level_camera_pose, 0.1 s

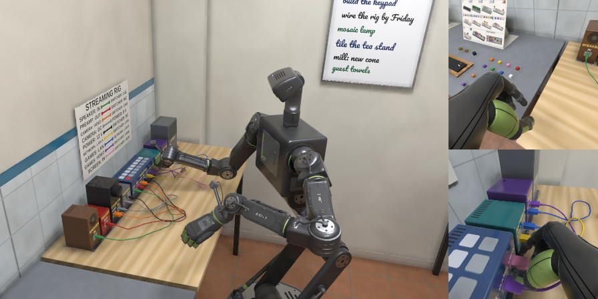R -327 966 1852, -58 79 20, 29 -3 96, 15, tips 17 26 124, 15 69 125, 7 43 71, -10 40 63, -21 39 58. L -86 845 1098, -29 87 39, 81 1 58, 10, tips 15 -29 124, 15 -65 126, 6 -43 74, -10 -40 66, -21 -39 59. Base. Camera 1826, 2 42 91, 100 -4 0
R418742713442579520529497596015t500500500i500500500m500500500r500500500l500500500 L478711525471587539581501558010t500500500i500500500m500500500r500500500l500500500 B500500500

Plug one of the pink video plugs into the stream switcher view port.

R422737714442579521531497595020t500494501i500499500m500500502r500500501 L478711524471587539581501558010t499499500m500501499r500500499
